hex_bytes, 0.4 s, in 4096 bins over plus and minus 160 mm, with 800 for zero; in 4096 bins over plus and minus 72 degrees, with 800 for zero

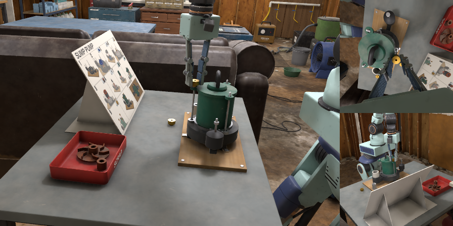R 89 284 913, 0 100 1, -89 0 -45, 25. Base. Camera 481, 2 40 92, 100 -5 0

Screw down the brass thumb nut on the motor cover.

7FA7FD8027F7803D99E46800800800
